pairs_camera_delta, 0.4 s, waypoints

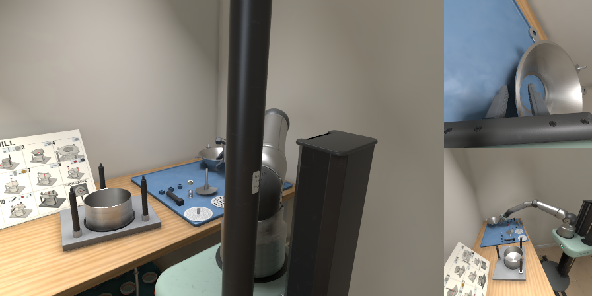R -15 69 1476, -51 49 70, -2 -82 57, 32. Base. Camera 567, 2 -96 -29

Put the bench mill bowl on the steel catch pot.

position x=+0 y=+0 z=+0 rotation rx=-0.4 ry=-0.2 rz=+0.1 grip=-32 | base forward=+0 left=+1 turn_left=+0.0
